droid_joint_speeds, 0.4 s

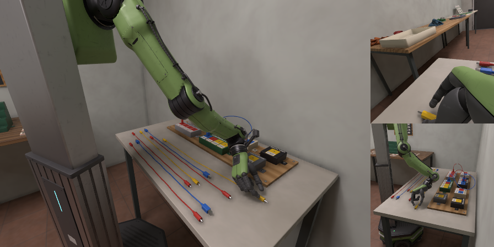R joints -2 35 50 -94 -167, 153 -600 829, -15 -68 -72, -98 21 1, 12, tips 15 28 124, 15 67 125, 7 43 74, -10 40 66. Torso joints 867. Base. Camera -375 -604 1258, 83 44 -36, 46 -89 -2

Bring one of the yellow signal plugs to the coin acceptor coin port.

[0.09, -0.03, -0.21, 0.16, -0.02, 0.87, 0.000, 0.000, 0.000, 0.000, 0.000, 0.000, 0.000, 0.000, 0.000, 0.000, 0.000, 0.000, 0.000, 0.000, 0.000, 0.000]
